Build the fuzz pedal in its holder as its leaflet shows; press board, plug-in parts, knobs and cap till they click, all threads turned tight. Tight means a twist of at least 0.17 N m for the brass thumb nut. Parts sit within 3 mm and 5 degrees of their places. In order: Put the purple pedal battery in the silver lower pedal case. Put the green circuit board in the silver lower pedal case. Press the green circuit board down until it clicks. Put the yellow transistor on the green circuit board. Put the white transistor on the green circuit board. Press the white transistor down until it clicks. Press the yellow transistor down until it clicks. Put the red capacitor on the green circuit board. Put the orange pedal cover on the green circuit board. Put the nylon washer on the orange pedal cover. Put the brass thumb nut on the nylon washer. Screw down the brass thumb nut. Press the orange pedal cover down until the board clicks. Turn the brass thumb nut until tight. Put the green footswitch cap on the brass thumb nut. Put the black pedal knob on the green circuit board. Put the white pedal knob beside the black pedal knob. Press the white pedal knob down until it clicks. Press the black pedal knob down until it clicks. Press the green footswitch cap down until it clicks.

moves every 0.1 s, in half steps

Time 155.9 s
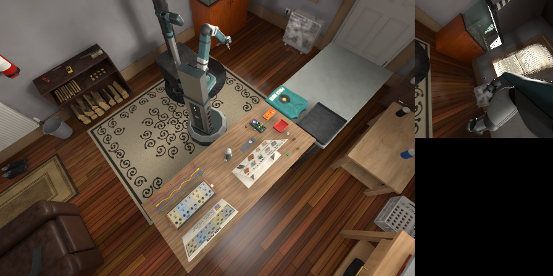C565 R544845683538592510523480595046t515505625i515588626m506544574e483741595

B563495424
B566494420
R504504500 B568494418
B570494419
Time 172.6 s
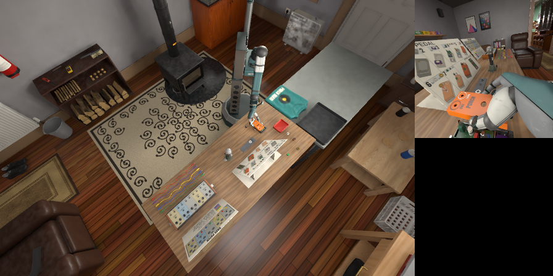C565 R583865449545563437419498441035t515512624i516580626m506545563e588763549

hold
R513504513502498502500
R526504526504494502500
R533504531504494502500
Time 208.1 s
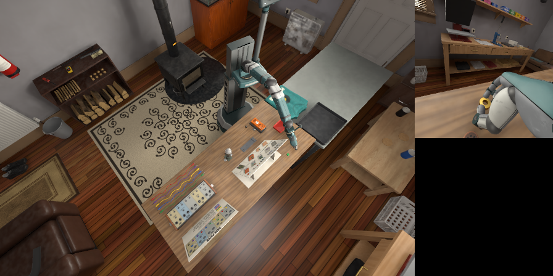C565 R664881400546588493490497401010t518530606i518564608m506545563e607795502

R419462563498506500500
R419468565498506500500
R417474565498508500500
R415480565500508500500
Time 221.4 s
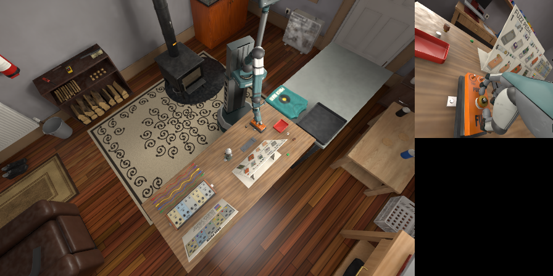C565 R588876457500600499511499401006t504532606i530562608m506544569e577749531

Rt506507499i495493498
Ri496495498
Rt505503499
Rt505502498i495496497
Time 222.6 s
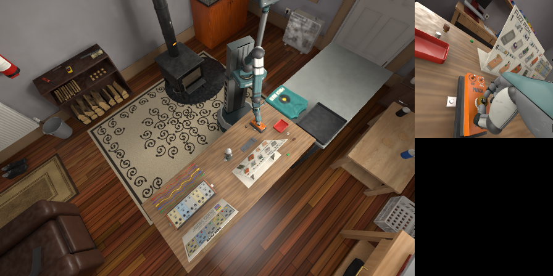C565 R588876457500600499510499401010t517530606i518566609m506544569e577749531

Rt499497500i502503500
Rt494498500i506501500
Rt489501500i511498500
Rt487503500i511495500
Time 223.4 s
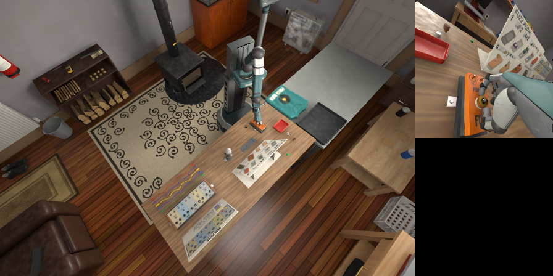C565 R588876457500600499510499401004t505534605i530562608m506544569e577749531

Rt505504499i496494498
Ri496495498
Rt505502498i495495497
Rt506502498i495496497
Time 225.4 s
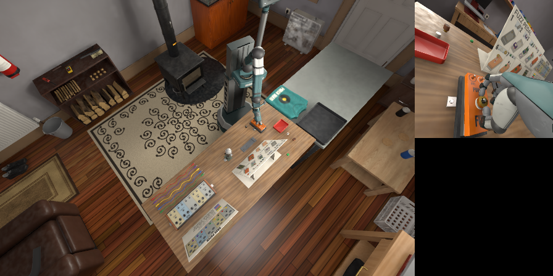C565 R589876457500600499511499401003t506535605i529561608m506544569e577749531

Rt504503499i496495498
Rt505502499i495495498
Rt506502499i494496498
Rt507502498i494496497
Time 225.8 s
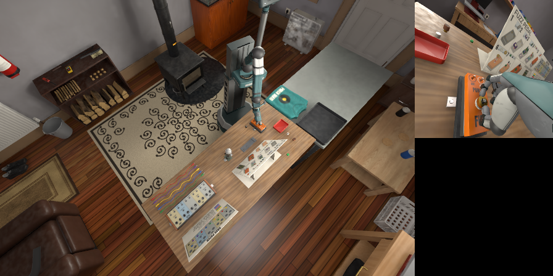C565 R589876457500600499511499401004t508534606i527563609m506544569e577749531

Rt507502498i494495497
Rt508502498i495494497
Ri496494497
Rt506503498i497493497
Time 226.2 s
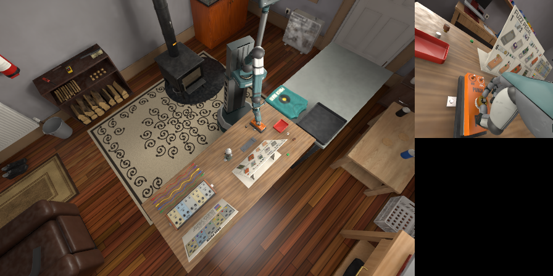C565 R588876457500600499510499401007t514532606i520565609m506544569e577749531

Rt503498500i497499499
Rt503497500i499502499
Rt502496500i500504499
Rt498497500i503503500
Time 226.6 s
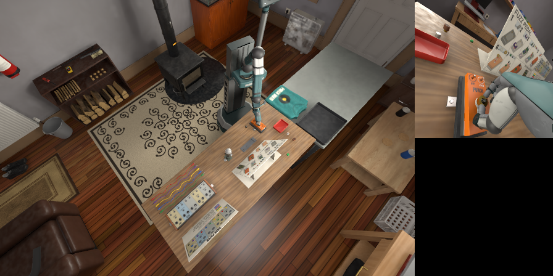C565 R588876457500600500510500401012t518529606i518567608m506544569e577749531

Rt492499500i507500500
Rt488502500i511497500
Rt488503500i511495500
Rt493504499i506495499
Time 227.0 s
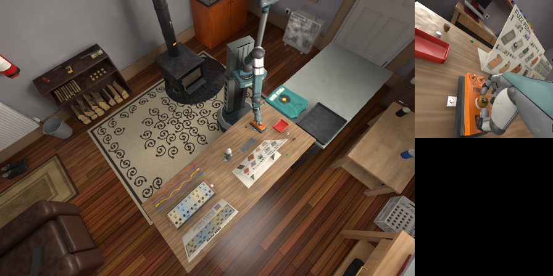C565 R588876457500600499510499401011t507529606i528566609m506544569e577749531

Rt499506499i500494499
Rt504508499i496492498
Rt505507499i496492498
Rt505504499i496494498
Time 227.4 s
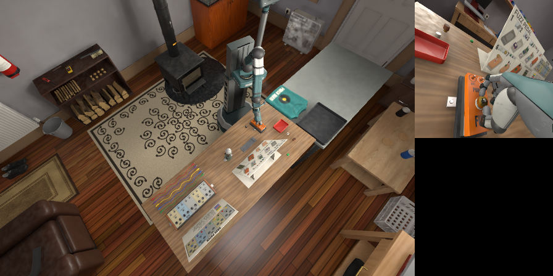C565 R589876457500600499511499401002t506535606i529561608m506544569e577749531

Rt505503499i496495498
Rt506502499i495496498
Rt507502498i495496497
Rt507502498i494496497
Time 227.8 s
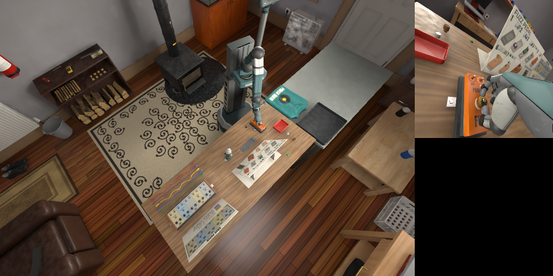C565 R588876457500600499511499401004t509534606i526563609m506544569e577749531

Rt507502498i494495497
Rt508502498i495494497
Ri496493497
Rt506503498i498493497
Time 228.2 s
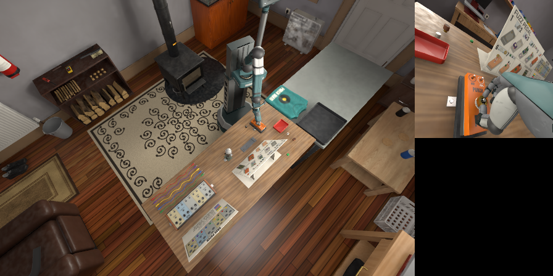C565 R588876457500600499510499401008t515532606i519566609m506544569e577749531

Rt503497499i499501499
Rt502496499i500503499
Rt500496500i502504500
Rt494498501i505502500
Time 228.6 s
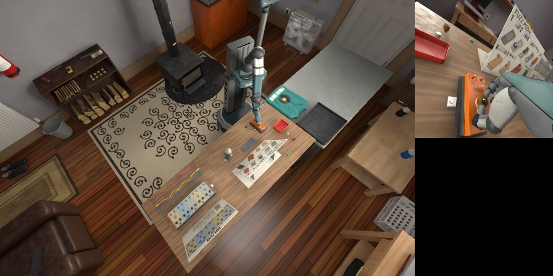C565 R589876457500600499510499401013t518528605i518568608m506544569e577749531

Rt490501501i510498500
Rt487503500i511495500
Rt490504500i508494500
Rt496505499i502494499
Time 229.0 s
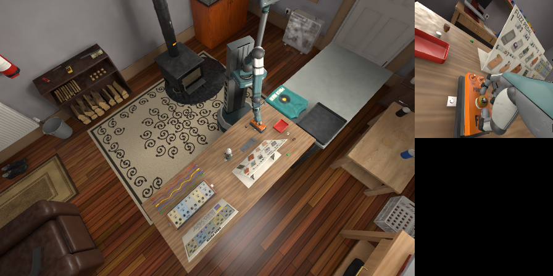C565 R588876457500600499511499401009t505530606i530565609m506544569e577749531

Rt503507499i498493498
Rt506508499i496492498
Rt506505499i496494498
Ri496495498
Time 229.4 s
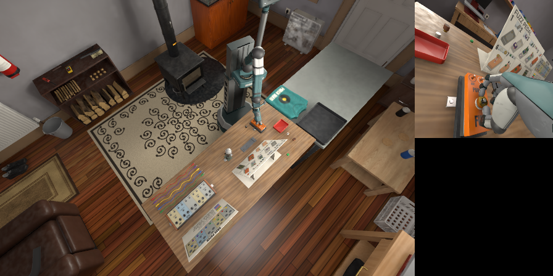C565 R588876457500600499510499401002t507535606i529561609m506544569e577749531

Rt505502499i495496498
Rt506502498i494496497
Rt507502498i494496497
Rt507502498i494495497
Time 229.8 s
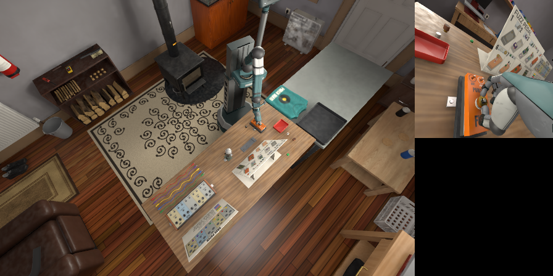C565 R589876457500600499511499401005t510534606i525564609m506544569e577749531

Rt508502498i495494497
Ri496493497
Rt506503498i497493497
Rt503498500i498499499
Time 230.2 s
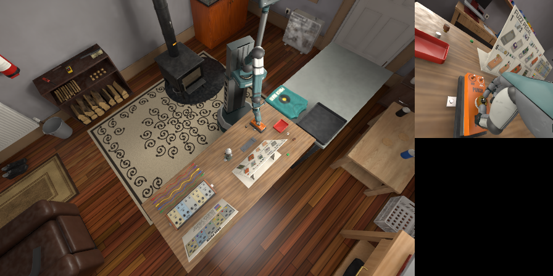C565 R588876457500600499510499401008t516532606i518566609m506544569e577749531

Rt502497499i499503499
Rt501496499
Rt498497500i504502500
Rt492499500i509500500
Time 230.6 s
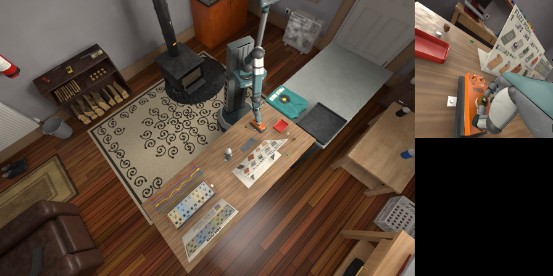C565 R588876457500600499510499401013t517528605i518568608m506544569e577749531

Rt488502501i512497500
Rt488503500i510495499
Rt494505500i505494499
Rt500506499i499493499
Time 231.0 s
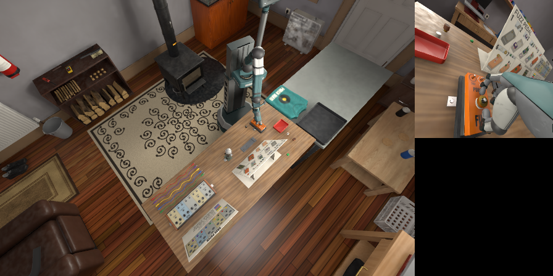C565 R588876457500600499511499401009t504530606i530564608m506544569e577749531

Rt505508499i496492499
Rt506506499i496493498
Ri496495498
Rt505503499
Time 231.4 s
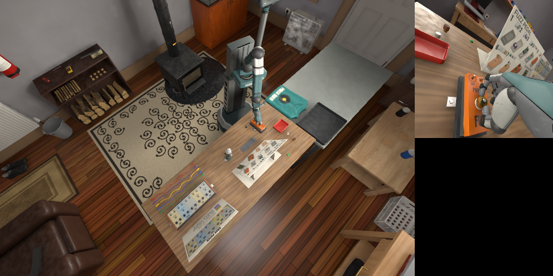C565 R588876457500600499510499401003t507535606i529561609m506544569e577749531

Rt506502499i495496498
Rt507502498i494496497
Rt508502498i494496497
Rt508502498i494495497
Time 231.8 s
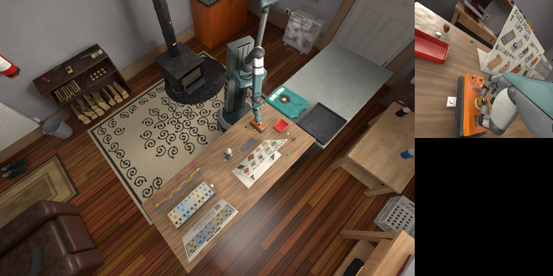C565 R588876457500600499511499401006t511534606i524565609m506544569e577749531

R500506500t507502498i495494497
Rt506503498i496493497
Rt503498500i497498499
Rt503497499i499501499
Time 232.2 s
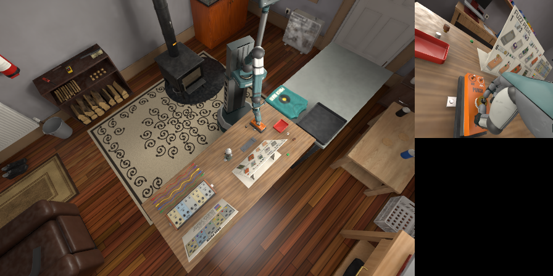C565 R588876457500600499510499401008t516531606i517566609m506544569e577749531

Rt502496499i500503499
Rt499497500i502503500
Rt494499500i507501500
Rt489501501i511498500
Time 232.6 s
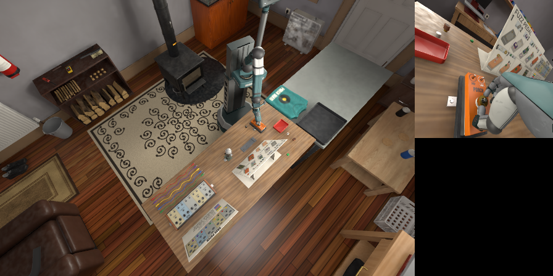C565 R588876457500600499510499401013t516528605i520569608m506544569e577749530

Rt488503501i512495500
Rt491504500i507495500
Rt498505499i501494499
Rt503507498i496493498
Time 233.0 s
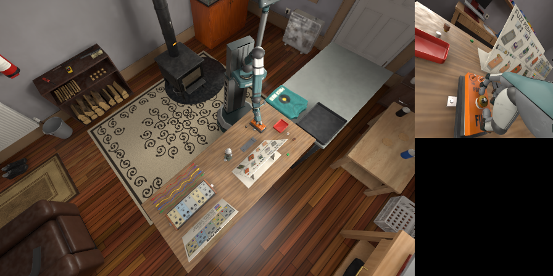C565 R588876457500600499511499401007t504532606i531563608m506544569e577749530

Rt505508499i495492498
Rt505505499i496494498
Ri496495498
Rt506502499
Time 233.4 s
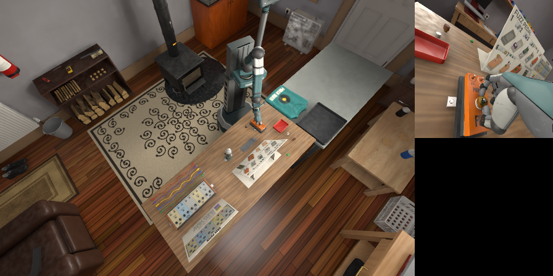C565 R589876457500600499511499401003t507535606i528562609m506544569e577749531

Rt507502499i495496497
Rt507502498i494496497
Rt508502498i494495497
Rt507502498i494494497
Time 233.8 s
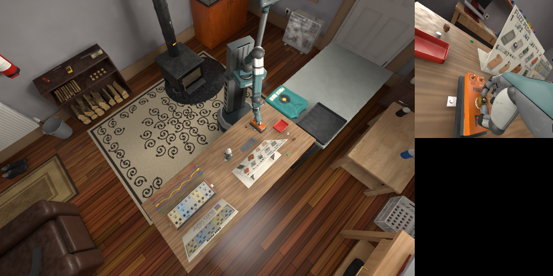C565 R588876457500600499511499401006t511534606i523565609m506544569e577749531

Rt507502498
Rt506503498i497493497
Rt503497500i498500499
Rt502496499i499503499
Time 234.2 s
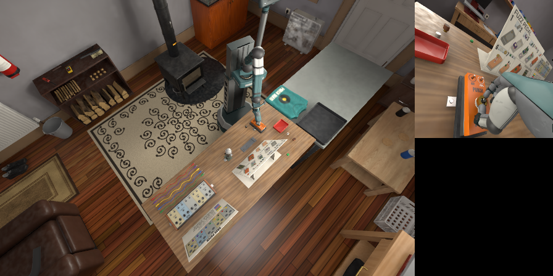C565 R588876457500600499510499401009t517531606i517565609m506544569e577749531

Ri501504500
Rt496498500i505502500
Rt491500501i510499500
Rt487502501i511496500
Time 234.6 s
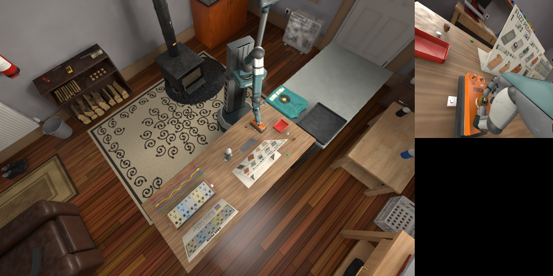C565 R588876457500600499510499401013t514528606i522569609m506544569e577749530

Rt489504500i509494499
Rt495505499i503494499
Rt502507499i499493499
Rt505508499i496492499
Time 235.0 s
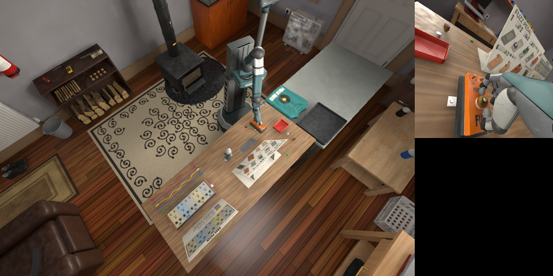C565 R589876457500600499511499401005t504533605i530562608m506544569e577749530

Rt506505499i496494498
Ri496495498
Rt505502499i495495498
Rt506502498i495496497
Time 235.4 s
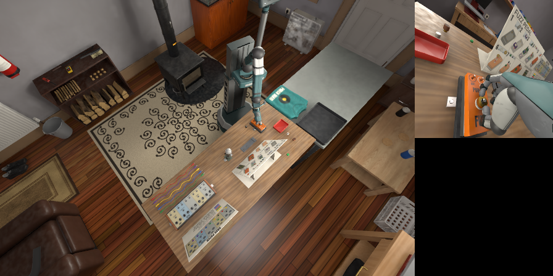C565 R589876457500600499511499401003t507534606i528562609m506544569e577749530

Rt507502498i494496497
Rt508502498
Rt508502498i495495497
Rt507502498i495494497
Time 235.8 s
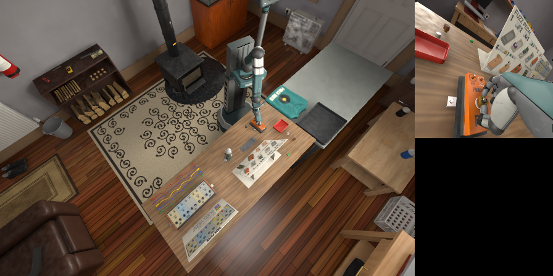C565 R588876457500600499511499401006t512533606i522565609m506544569e577749531

Rt507503498
Rt503498500i497499499
Rt502497499i499502499
Rt501496499i500503499
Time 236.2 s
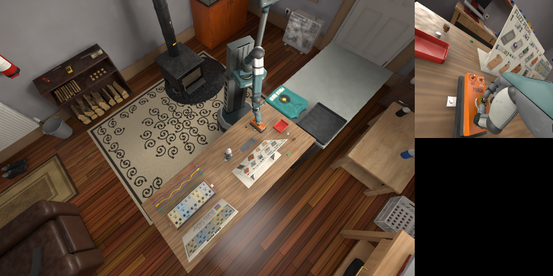C565 R588876457500600499510499401010t517531606i517567609m506544569e577749531

Rt499497500i503502500
Rt493499500i507500500
Rt488501501i511497500
Rt488503501i511495500
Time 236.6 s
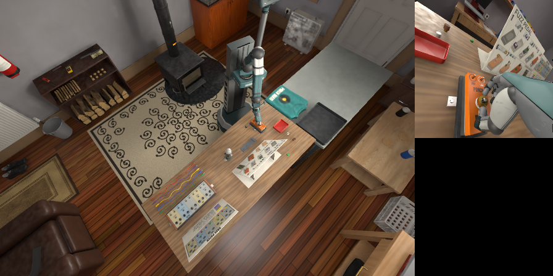C565 R588876457500600499510499401013t511528606i524568608m506544569e577749530

Rt493504500i507495499
Rt499506499i500494499
Rt504508498i496492498
Rt505508498i495492498
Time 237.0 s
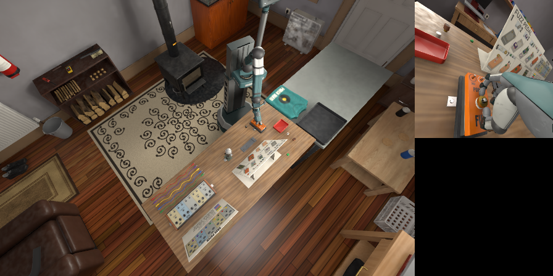C565 R589876457500600499511499401004t506534605i529562608m506544569e577749530

Rt505504499i496494498
Rt505503499i496495498
Rt506502499i495496498
Rt507502499i495496498
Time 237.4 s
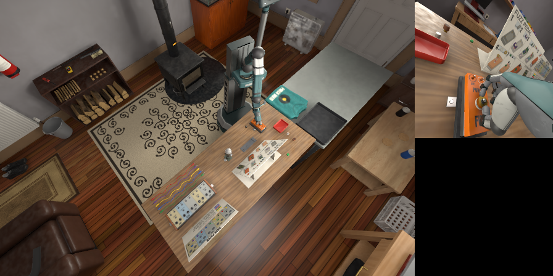C565 R589876457500600499511499401004t508534606i527562609m506544569e577749531

Rt507502498i494496497
Rt508502498i494495497
Rt508502498i495494497
Rt507503498i496493497
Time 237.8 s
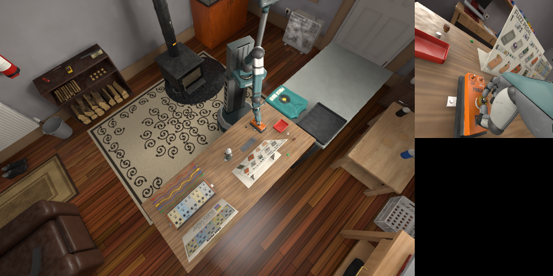C565 R588876457500600499511499401007t513533606i520566609m506544569e577749531

Ri498493497
Rt502497499i498500499
Rt502496499i500503499
Rt500497500i501504500
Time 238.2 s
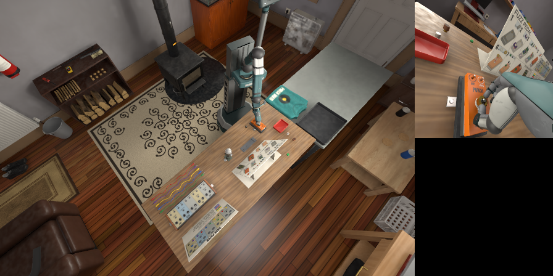C565 R589876457500600499510499401011t517530605i517567608m506544569e577749530

Rt495498501i505502500
Rt490501501i510498500
Rt487502500i512495500
Rt491504500i509495500
